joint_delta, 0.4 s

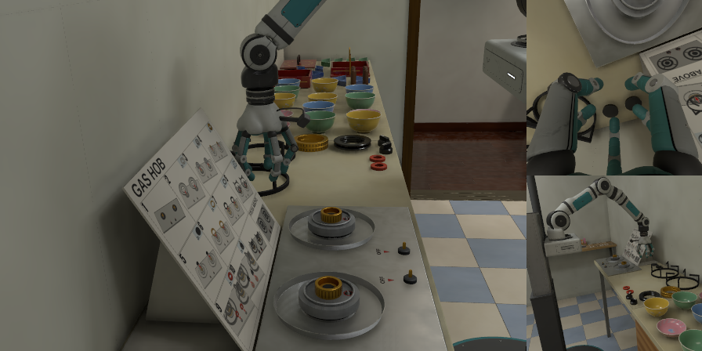R joints -13 54 82 0 45 -2, 663 147 108, -1 0 -100, 97 26 -1, 64, tips 0 -40 147, 38 -13 147, 23 32 146, -23 33 146, -38 -12 147. Torso joints 840. Base. Camera 505 1265 521, 13 -93 -35, -99 -13 -4

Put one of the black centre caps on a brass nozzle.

R518601306494593178501t500500499i500500500m501500500r501500500l500501500 B500500500
